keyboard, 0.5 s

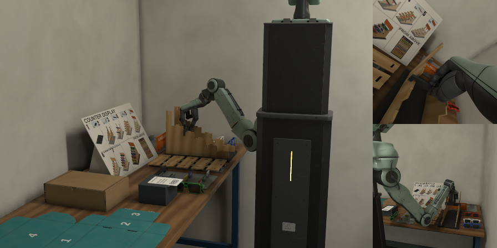R 4 520 2320, -7 99 11, -89 -11 44, 0, tips 20 44 148, 32 61 150, 8 65 150, -14 52 67. Base. Camera 656, 0 21 98, 100 1 0

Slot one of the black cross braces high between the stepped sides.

> a3 f9 s8 x1 middle 0 1 0
